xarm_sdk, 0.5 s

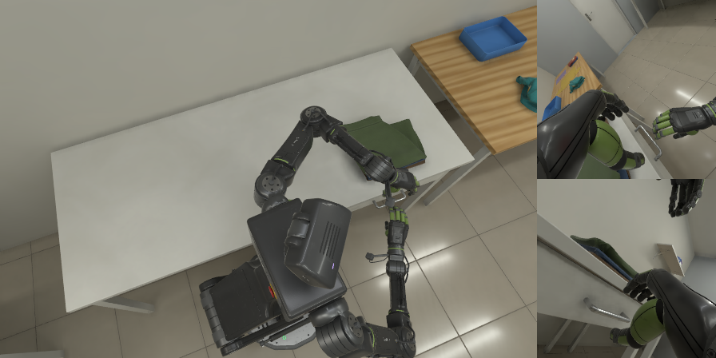R 511 58 752, 43 70 -57, 31 47 82, 61, tips 15 9 124, 21 85 125, 4 85 125, -13 85 122, -27 87 110. L 473 80 992, 8 -1 -100, -94 34 -8, 72, tips 15 -3 124, 21 -90 125, 4 -90 125, -13 -91 122, -27 -91 109. Base. Camera -107 -155 2066, 16 40 -90, 91 -41 -2
right.set_servo_cartesian([511.4, 58.1, 751.6, 124.5, -0.8, 147.7])
right.set_gripper_position(543)
right.move_thumb(14.9, 8.7, 124.3)
right.move_index(21.0, 85.1, 125.4)
right.move_middle(4.3, 85.0, 125.2)
right.move_ring(-12.6, 85.3, 122.0)
right.move_little(-27.4, 86.8, 109.6)
left.set_servo_cartesian([472.9, 80.1, 991.6, -175.5, 1.1, -109.6])
left.set_gripper_position(636)
left.move_thumb(14.8, -3.3, 124.3)
left.move_index(21.1, -90.0, 125.4)
left.move_middle(3.9, -90.3, 125.2)
left.move_ring(-12.7, -90.7, 121.8)
left.move_little(-27.1, -90.7, 108.7)
base.move(0.0, 0.0, 0.0)

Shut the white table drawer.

right.set_servo_cartesian([491.0, 14.2, 770.5, 124.4, -0.8, 147.8])
right.set_gripper_position(850)
right.move_thumb(14.9, -12.7, 123.3)
right.move_index(21.0, 103.4, 125.4)
right.move_middle(4.3, 106.5, 125.2)
right.move_ring(-12.7, 106.7, 121.3)
right.move_little(-27.7, 103.7, 102.1)
left.set_servo_cartesian([467.7, 59.4, 996.6, -175.6, 1.2, -109.7])
left.set_gripper_position(850)
left.move_thumb(14.8, 12.2, 123.2)
left.move_index(21.1, -106.2, 124.4)
left.move_middle(3.9, -106.5, 125.2)
left.move_ring(-12.7, -103.9, 121.7)
left.move_little(-28.2, -103.3, 102.8)
